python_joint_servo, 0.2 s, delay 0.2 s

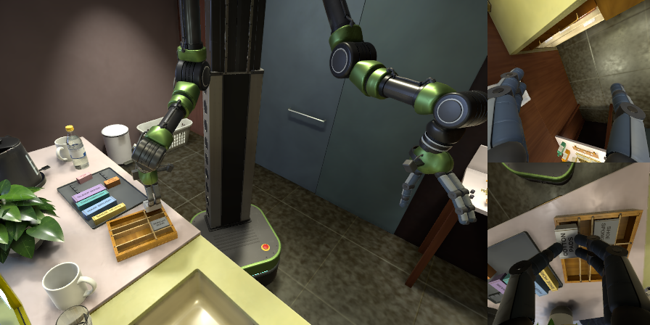R joints 36 -10 81 -30 -99 -46, 240 -404 86, -1 0 -100, 98 21 -1, 17, tips 0 -18 145, 12 17 147, -12 17 147. L joints 0 37 56 0 -104 0, 727 221 305, 48 0 -88, -88 0 -48, 126, tips 0 75 145, 12 -74 147, -12 -74 147. Torso joints 821. Base. Camera 1002 -383 711, -78 32 -54, 35 94 6
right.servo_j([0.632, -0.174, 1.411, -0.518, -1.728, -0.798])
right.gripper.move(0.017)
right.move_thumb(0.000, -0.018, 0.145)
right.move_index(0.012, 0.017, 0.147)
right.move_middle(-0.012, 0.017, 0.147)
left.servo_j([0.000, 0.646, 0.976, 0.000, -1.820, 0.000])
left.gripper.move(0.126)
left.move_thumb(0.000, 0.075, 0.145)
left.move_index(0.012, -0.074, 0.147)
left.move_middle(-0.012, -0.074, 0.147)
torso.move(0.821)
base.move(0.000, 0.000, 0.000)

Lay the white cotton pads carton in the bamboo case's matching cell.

right.servo_j([0.633, -0.161, 1.372, -0.508, -1.703, -0.786])
right.gripper.move(0.003)
right.move_thumb(0.000, -0.008, 0.142)
right.move_index(0.012, 0.009, 0.144)
right.move_middle(-0.012, 0.010, 0.144)
